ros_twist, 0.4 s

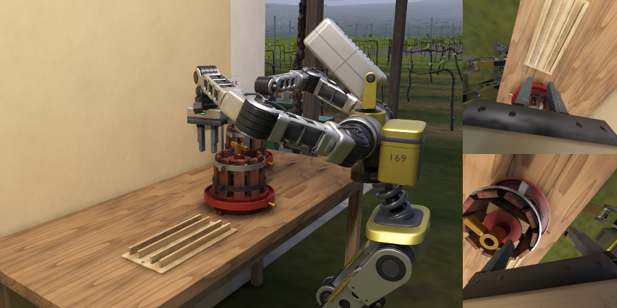R 379 8 219, 0 0 -100, -82 -58 0, 109. L 440 290 272, 0 0 -100, 100 0 0, 30. Base. Camera -215 1405 598, 44 -86 -26, -89 -46 -1

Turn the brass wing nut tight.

right_twist: {linear: {x: 0.100, y: 0.059, z: -0.003}, angular: {x: 0.00, y: 0.00, z: 0.00}}
right_gripper: {position: 0.110}
left_twist: {linear: {x: 0.000, y: 0.000, z: 0.000}, angular: {x: 0.00, y: 0.00, z: 0.00}}
left_gripper: {position: 0.030}
cmd_vel: {linear: {x: 0.000, y: 0.000}, angular: {z: 0.000}}
